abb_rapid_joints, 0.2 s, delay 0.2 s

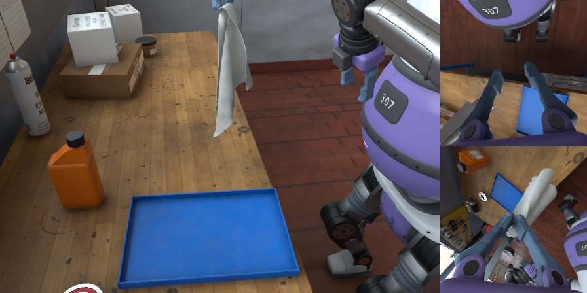R joints 119 31 -96 77 -61 76 122, 582 -116 414, 24 41 -88, -92 -18 -34, 2. L joints 101 43 -80 114 -52 90 -89, 337 114 308, -32 -29 -90, -29 94 -20, 42. Torso joints 233. Camera 709 722 645, -12 -79 -60, -99 15 0
T_ROB_R: MoveAbsJ [119.2,31.2,-96.3,76.6,-61.5,76.4,122.4], vmax, fine, tool0;
T_ROB_R: g_MoveTo 1.6;
T_ROB_L: MoveAbsJ [101.4,42.8,-80.3,114.4,-51.9,90.2,-88.7], vmax, fine, tool0;
T_ROB_L: g_MoveTo 41.6;
Set_torso [232.8];

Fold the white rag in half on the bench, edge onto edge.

T_ROB_R: MoveAbsJ [119.1,31.0,-96.2,76.1,-61.1,76.9,122.3], vmax, fine, tool0;
T_ROB_R: g_MoveTo 1.9;
T_ROB_L: MoveAbsJ [88.6,42.1,-81.8,98.3,-41.5,82.0,-92.9], vmax, fine, tool0;
